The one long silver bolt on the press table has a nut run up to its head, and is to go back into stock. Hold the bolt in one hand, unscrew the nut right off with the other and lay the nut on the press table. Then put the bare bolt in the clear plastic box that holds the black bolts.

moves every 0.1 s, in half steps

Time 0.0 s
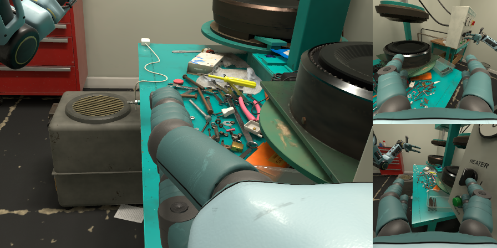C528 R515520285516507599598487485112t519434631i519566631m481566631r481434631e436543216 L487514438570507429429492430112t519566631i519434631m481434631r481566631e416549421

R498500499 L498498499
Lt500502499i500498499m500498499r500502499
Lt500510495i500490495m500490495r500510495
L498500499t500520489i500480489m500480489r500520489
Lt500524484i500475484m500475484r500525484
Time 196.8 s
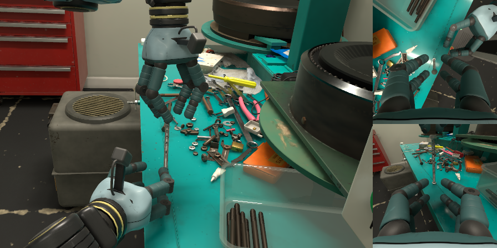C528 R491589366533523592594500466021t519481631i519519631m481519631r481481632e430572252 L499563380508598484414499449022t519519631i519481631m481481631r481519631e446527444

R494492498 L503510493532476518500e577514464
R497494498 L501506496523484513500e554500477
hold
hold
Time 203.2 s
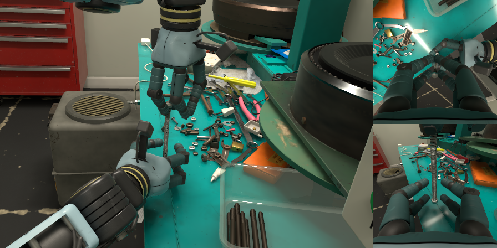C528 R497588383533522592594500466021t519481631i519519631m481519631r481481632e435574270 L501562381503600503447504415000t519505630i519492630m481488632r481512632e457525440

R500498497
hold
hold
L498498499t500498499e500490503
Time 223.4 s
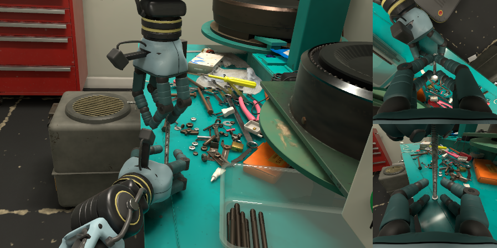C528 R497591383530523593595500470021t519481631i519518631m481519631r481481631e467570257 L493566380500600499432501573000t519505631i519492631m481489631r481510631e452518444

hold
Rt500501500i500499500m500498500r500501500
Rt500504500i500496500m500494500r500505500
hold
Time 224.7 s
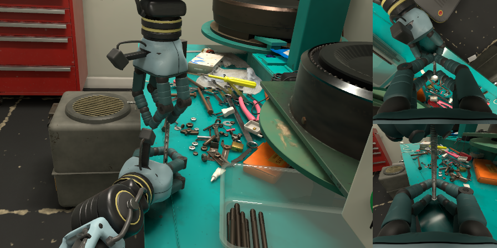C528 R497591383530523593595500470000t519492628i519506628m481511630r481487631e467570257 L493566380500600499432500573000t519505631i519492631m481489631r481510631e452518444

hold
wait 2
Re504496501
Rm500485493e511494499
Re516492500 L500500497500496500500
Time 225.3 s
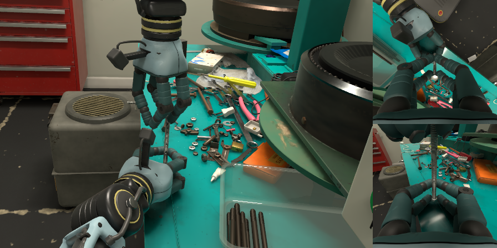C528 R497591383530523593595500470000t519492628i519506628m481511630r481487631e468569257 L493566380500600499432500573000t519505631i519492631m481489631r481510631e452517444

R497498498501504498500 L505500494500458500500
R497498498503508500500 L510500490500414500500
R496498499502510501500 L517498488500376500500
R496498499500512500500 L520498491500358500500
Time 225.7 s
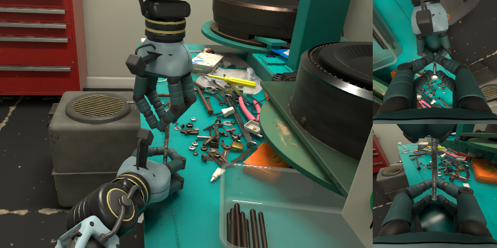C528 R497591383533522592594500466000t519492628i519506628m481511630r481487631e466570258 L495566379500600500407500537000t519505631i519492631m481489631r481510631e454518444

R498498499500512500500t500502499 L522498495498350499500e515506491
R497500498501512498500 L522500497498348499500e512500494
R497500498501512498500i500494497r500516493 L520498503500348500500
R497498498501512498500 L519498508500348500500
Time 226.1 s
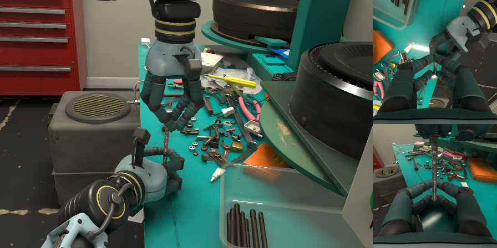C528 R497591384539522589592500460000t519493628i519505628m481511630r481487630e461572259 L499566379500600500410500457000t519505631i519492631m481489631r481510631e456519442

R497498498500512500500 L517498514500346500500
R497498498500514500500 L515498517501346498500
R497498498501514498500 L509498520501346498500
R497500498501514498500 L505498522500348500500
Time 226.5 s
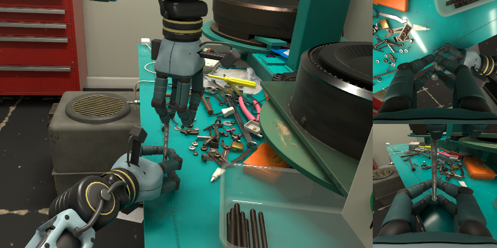C528 R497591383545523586589500454000t519493628i519505628m481511630r481487630e455574261 L501566382501600500471500404000t519505631i519492631m481490631r481510631e456520442

R497500498501512498500 L500498523500348500500
R497500498502512501500 L495498522500348500500
R498500496502512501500 L491498521500348500500
R498498496500512500500t500501500 L488498518500348500500
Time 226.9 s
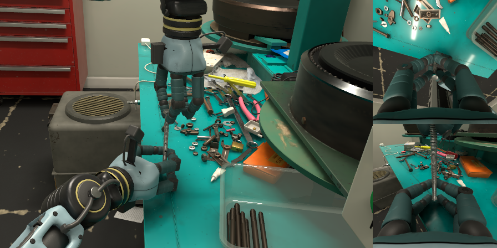C528 R497591383550523583586500448000t519493628i519505628m481511630r481487630e449575264 L501566386500600500551500414000t519505631i519492631m481490631r481511631e453520444

R497498498501514498500 L483498515500348500500
R498498499501514498500 L478498511500346500500
R498500499501514498500 L477498507500346500500
R497500498501512498500 L475498503500346500500e481490508
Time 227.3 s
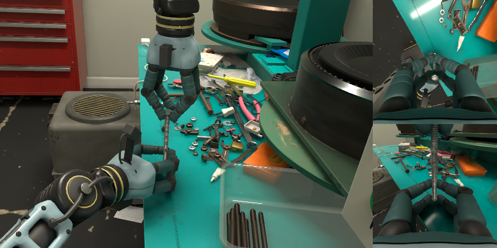C528 R497591383556522580582500442000t519493628i519505628m481511630r481487630e442575267 L498566388500600500598500480000t519505631i519492631m481490631r481510631e449519445

R497500498500512500500e468496518 L476498498500348500500
R497500498500512500500 L475498493499348502500
R497498498500512500500 L477498487499348502500
R496498499501512498500 L480498484499346502500
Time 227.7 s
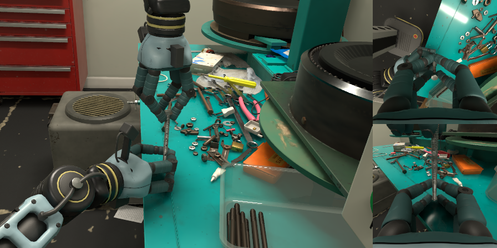C528 R497591383561523576578500437000t519493628i519505628m481511630r481487630e438574269 L494566387500600500581500558000t519505631i519492631m481489631r481510631e447518446

R497498498501512498500 L483498479500346500500
R497498498501514498500 L487498477500346500500
R497498498501514498500 L492498475500348500500
R496498499501512498500 L496498476500352500500
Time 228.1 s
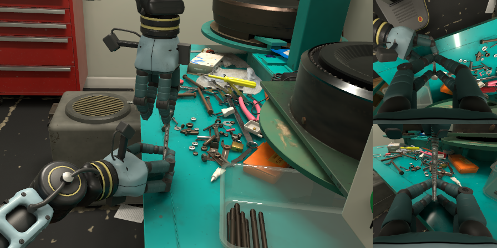C528 R497591383566522571573500432000t519493628i519505628m481511630r481487630e432573273 L492566384500600500512500599000t519505631i519492631m481489631r481510631e448520445

L498498480498388499500
R498498499500506500500 L500498487
hold
L498498496500490500500
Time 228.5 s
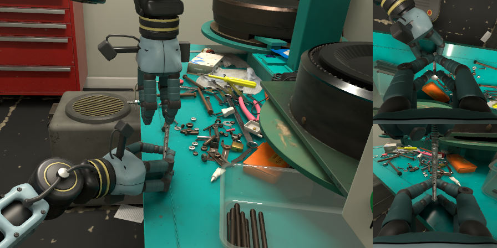C528 R497591384569523569571500430000t519493628i519505628m481511630r481487630e430573275 L492566382500600499473501596000t519505631i519492631m481489631r481510631e449521445

R498498496501500498500
Rm500484493
hold
Ri500496498m500487495r500513495
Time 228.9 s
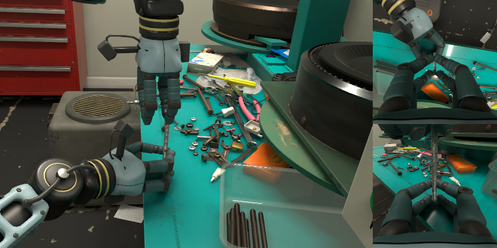C528 R497591383569522569571500430000t519492629i519505628m481511630r481487630e430573275 L492566382500600499473501596000t519505631i519492631m481489631r481510631e449521444

Rt500501500i500498499m500495498r500505498
Rt500499500i500501500m500501500r500499500
Rt500497500i500503500m500503500r500497500
Rt500495500i500504500m500505500r500496500
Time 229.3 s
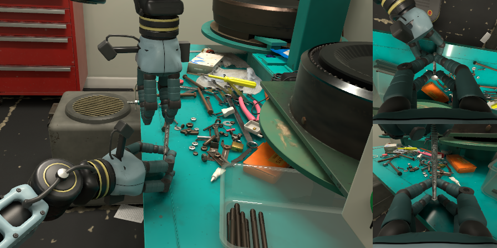C528 R497591383569522569571500430001t519490629i519508629m481513630r481485631e430573275 L492566382500600499473501596000t519505631i519492631m481489631r481510631e449521444

hold
Ri500504500 Li500504498
Rt500497501i500506501m500502500
Rt500496502i500506502
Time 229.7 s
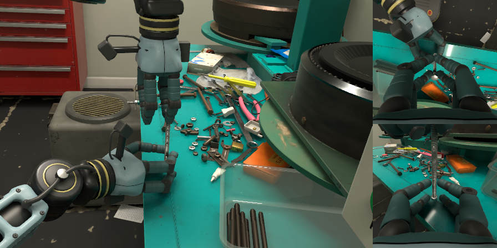C528 R497591383569522569571500430011t519486629i519513629m481517630r481482631e429573275 L492566382500600499473501596000t519505631i519492630m481489631r481510631e449521444

Rt500496501i500506502m500502500
Rt500497501 L498500499500506500500
R498500499500496500500t500498501i500503501m500501501 L499500504500542500500
R498500499500494500500 L498500512500586500500e488482508
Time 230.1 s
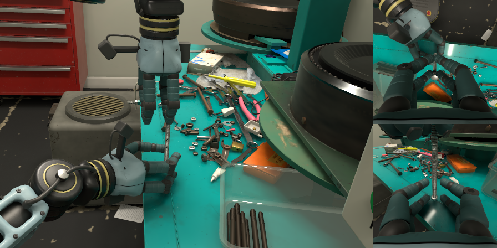C528 R497591383568522570572500430019t519482631i519517631m481518631r481482631e430573275 L492566383500600499483501598000t519505631i519492630m481489631r481510631e449521445

R500498497500490500500r500499500 L501498518500624500500e487480507
R500498497500488500500 L504498521501642498500
R500498497500488500500 L507498521501650498500i500503499
R500498497500488500500 L512498517501652498500
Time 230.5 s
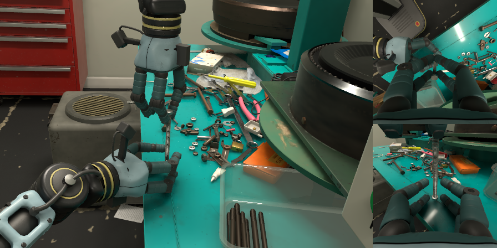C528 R497591383564522574576500435020t519482631i519518631m481518631r481481631e433574272 L493566386500600499555501584000t519505631i519492630m481489631r481510631e447519446

R500500497500488500500 L516498515501652498500
R500500497500488500500 L520498511501652498500
R500500497500488500500 L521498506501654498500
R500498497500488500500 L522498502503654500500
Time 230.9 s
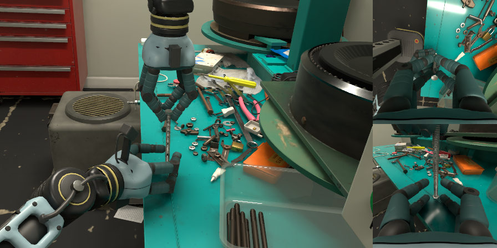C528 R497591383559523577579500439020t519482631i519518631m481518631r481481631e438574269 L496566388500600500596500527000t519505631i519492631m481489631r481510631e447518446

R500498497500486500500 L521498496503654500500
R500498497500486500500 L522498492501652498500
R500500497500486500500 L518498487501652498500
R500500497501488498500 L517498482500652500500e521500493
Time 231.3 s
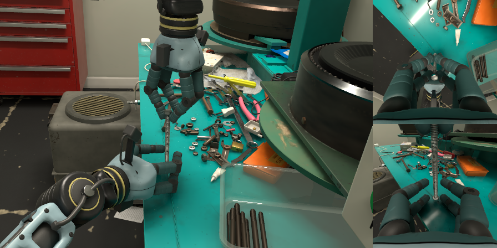C528 R497591383553523582584500446020t519482631i519518631m481518631r481481631e444575266 L500566387500600501579500438000t519505631i519492631m481489631r481510631e450520445

R498500499501488498500 L512498479500654500500e526496490
R498498499502488501500 L509498476500654500500
R501498498500488500500 L504498475501654498500
R500498497500488500500 L500498474501652498500
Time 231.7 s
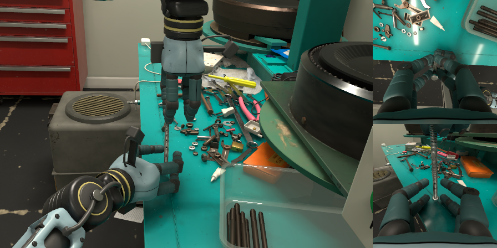C528 R497591383548522585587500451020t519482631i519518631m481518631r481481631e449575263 L502566384500600501507501400000t519505631i519492631m481489631r481510631e454519443

R500498497500488500500 L496498473501652498500
R500498497500486500500 L490498474500652500500
R498498499500486500500 L486498479500652500500
R500498497500486500500 L482500481500654500500
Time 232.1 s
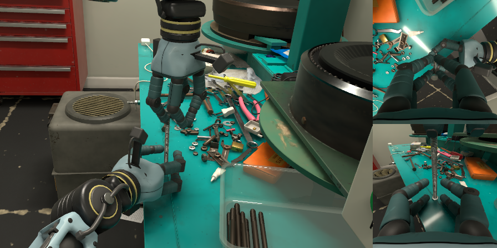C528 R497591383542522588590500457020t519482631i519518631m481518631r481481631e456574261 L500566380501600500431501427000t519505631i519492631m481489631r481510631e456520442

R500500497500488500500 L478500485500654500500
R500500497500488500500 L476500488500654500500
R498498499500488500500 L474498494500652500500
R500498497500488500500 L473498499502652501500
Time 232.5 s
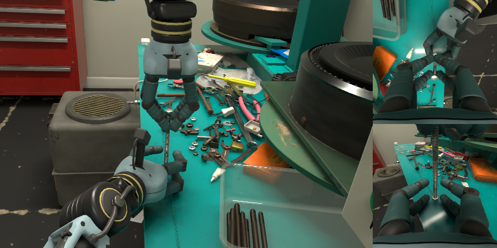C528 R497591383537522590593500463020t519482631i519518631m481518631r481481631e461572259 L497566379501600499400501492000t519505631i519492631m481489631r481510631e455519443

R501498498500488500500 L475498503502652501500
R500500497500488500500 L477498507502648501500
R500500497500490500500 L484498508500612500500i500504499
hold
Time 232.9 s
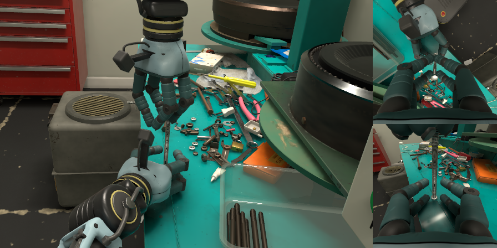C528 R497591383530522593595500469020t519482631i519518631m481518631r481481631e467570257 L494566380500600499427501568000t519505631i519492631m481489631r481510631e453518444

hold
Li500504498
hold
R498498499
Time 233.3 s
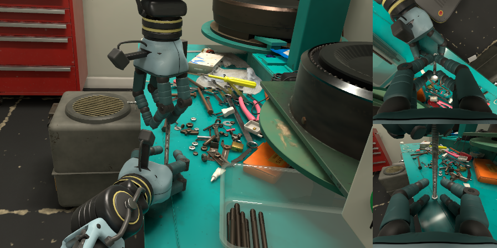C528 R497591383530523593595500470020t519482631i519518631m481518631r481481631e468570257 L494566380500600499432501573000t519505631i519492631m481489631r481510631e452518444

hold
hold
Rt500505500i500496501m500494500r500504501
Ri500496501
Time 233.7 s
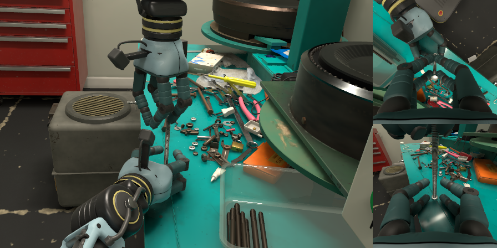C528 R497591383530523593595500470019t519483631i519518631m481517631r481482631e468570257 L494566381500600499432501573000t519505631i519492631m481489631r481510631e452518444

Rt500506500i500495500m500494500r500505500 Li500503499
Rt500501499i500498499m500498499r500502499
Rt500505498i500493497m500493497r500507497
Rt500507497i500488495m500488495r500512495
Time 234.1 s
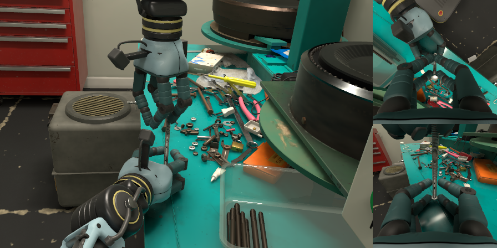C528 R497591383530523593595500470006t519489630i519511630m481512631r481486631e468570257 L494566381500600499432501573000t519505631i519492631m481489631r481510631e452518444

Rt500510496i500485493m500484493r500516493
Ri500488495m500484493r500516494
Ri500491496 L500500497501496498500
R498498499501504498500t500504498i500492497m500486494r500514494 L503500492500460500500e508498496
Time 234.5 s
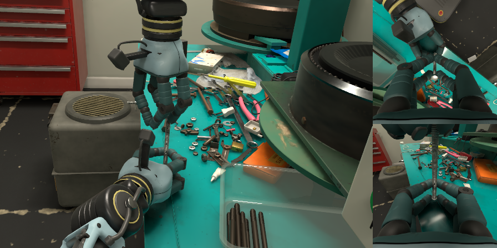C528 R497591383530523593595500469000t519493629i519506628m481511630r481487631e468569257 L494566380500600499431501572000t519505631i519492631m481489631r481510631e452518444

R497498498501508498500i500493497r500514494 L510500490500414500500e515498494
R497498498501510498500t500503499i500494498m500487495r500513495 L517498488500376500500
R497498498500512500500i500495498m500488495r500512495 L520498491500358500500
R497498498500512500500t500502499 L521498493500350500500
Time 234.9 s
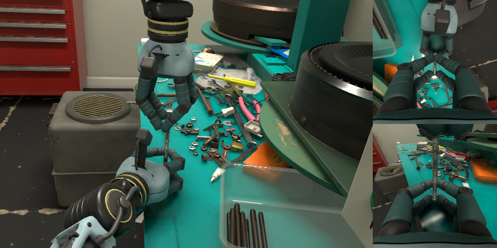C528 R497591383535523591594500465000t519493629i519507629m481511631r481487630e464571258 L496566379500600500401500517000t519505631i519492631m481489631r481510631e455518443

R498498499502512501500t500501500i500496498m500489496r500511496 L521498499500348500500
R497500498501512498500m500490496r500510496 L520498503500348500500
R497500498501512498500i500497498 L521498509498348499500
R497500498501512498500t500501500i500498499m500491496r500509497 L517498514498348499500
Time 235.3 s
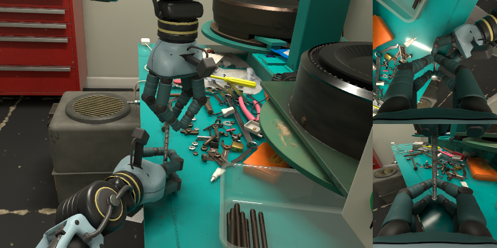C528 R497591383540522589591499459000t519493629i519507629m481511631r481487630e458573260 L500566380500600500421500439000t519505631i519492631m481489631r481510631e456520442

R497498498502514501500t500499500i500499499m500492497r500508497 L515498517500346500500
R498498499502514501500i500500499m500493497r500507498 L508498519500346500500
R497498498500514500500i500500499r500506498e463504514 L505500519500346500500
R498500499500512500500t500501499i500498499m500491496r500508497 L501500521500348500500
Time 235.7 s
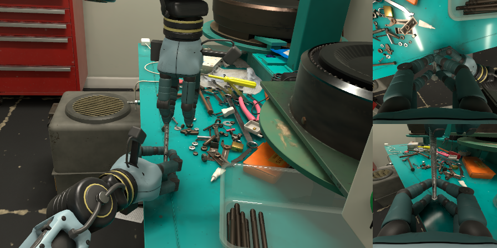C528 R497591383546523586588500452000t519491629i519508629m481511631r481487631e452574262 L502566383501600500492500400000t519505631i519492631m481489631r481510631e455520443

R497500498501512498500t500504498i500495498m500489495r500511495 L495498522500348500500
R498500499501512498500t500505498i500493497m500487494r500514494 L491498521500348500500
R497498498500512500500t500505498i500492496m500485493r500516493 L485498519500348500500
R497498498500512500500m500484492 L482498516500348500500
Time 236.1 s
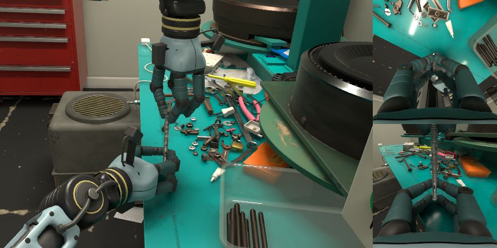C528 R497591383551522583585500448000t519493628i519506628m481511630r481487630e446575265 L501566386501600500560500420000t519505631i519492631m481490631r481510631e451520444

R498498499500514500500t500503499i500493497m500485493r500515494 L478498511502346501500e478492511
R497500498501514498500i500495498m500486494r500514494 L477498507502346501500e483488509
R497500498501514498500t500501500i500497499m500487495r500513495 L475498503500346500500
R497500498500512500500m500488495r500512495 L476498498500348500500
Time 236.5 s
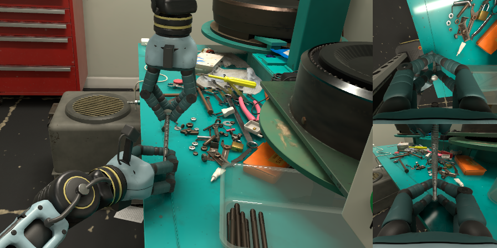C528 R497591383558522579581500441000t519494629i519505629m481511630r481487630e439575268 L497566388500600501600500501000t519505631i519492631m481489631r481510631e448518446

R497498498500512500500t500500501i500498499m500489496r500511496 L475498493500348500500
R497500498500512500500t500499500i500499499m500490496r500510496 L479498488499348502500
R497500498503512500500t500499501i500500499m500492497r500508497 L480498484499346502500
R497498498503512500500t500498501i500502501m500493498r500506498 L483498479497346500500
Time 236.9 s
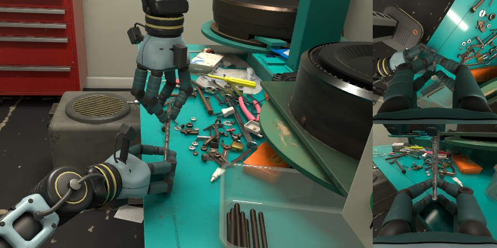C528 R497592383562522575577500436000t519492630i519507629m481512631r481487630e434574271 L494566387499600500567500574000t519505631i519492631m481489631r481510631e447518446

R497498498500514500500i500501500m500494498 L487498477500346500500
R498498499500514500500i500499500r500505499 L492498475500348500500
R498500499500512500500i500500499m500495499r500504499e479492519 L494498475500352500500
R498498499501508498500t500499500i500501500m500496499r500503499 L498498480500388500500
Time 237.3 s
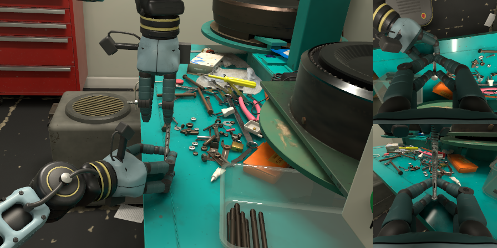C528 R497592383567522570572500431002t519491630i519509630m481512631r481486631e428572275 L492566383500600500492500600000t519505631i519492631m481490631r481510631e449520445

Rm500497499r500503499
Rt500499500i500502501m500498499r500502499
R498500499500502500500i500500501m500496498r500504499 L498498496498490499500
Rt500501499i500498499m500494497r500506498
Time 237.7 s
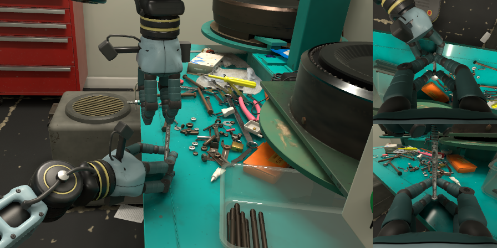C528 R497591383569522569571500430004t519490630i519510630m481512631r481486631e428572276 L493566382500600500473500596000t519505631i519492631m481490631r481510631e450521444

Rt500499501i500502501m500499500r500503500
Ri500502501 L498498499500500500500
Rt500493501i500508501m500505500r500498500
Rt500492500i500508501m500507500r500496500
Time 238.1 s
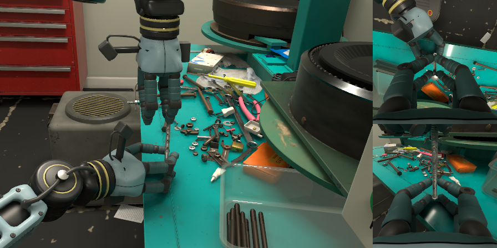C528 R497592383569522569571500430008t519488631i519512631m481514632r481486632e427572276 L492566382500600499472501596000t519505631i519492631m481490631r481510631e449521445

Ri500507500m500508499r500495499
Rm500504500r500496500
Rm500501500r500498500
Rm500499500
